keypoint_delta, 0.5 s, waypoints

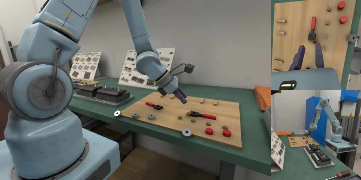R 166 187 486, 65 76 -11, -29 11 -95, 31. Base. Camera 267, -2 28 96, 100 6 0

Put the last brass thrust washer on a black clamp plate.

R503544499499500501499500501 B500500500
